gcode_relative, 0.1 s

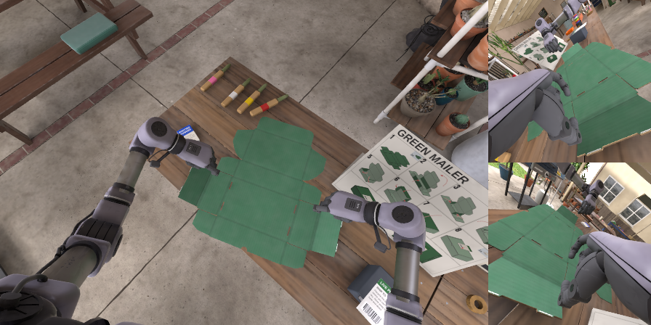R 402 -204 68, 2 18 -98, 11 98 18, 29, tips 15 16 109, 24 76 110, 5 44 74, -11 40 67, -27 38 59. L 421 220 69, 0 -18 -98, -2 98 -18, 28, tips 16 -17 108, 24 -76 109, 5 -44 75, -11 -40 67, -27 -38 59. Base. Camera 213 17 811, 34 11 -93, 31 -95 0

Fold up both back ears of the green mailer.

T1 G91 G1 X15.5 Y4.4 Z-4.0 A1.2 B-0.5 C-1.5 S28.5
T2 G91 G1 X15.2 Y-6.0 Z-5.1 A-0.9 B-0.1 C2.0 S28.4
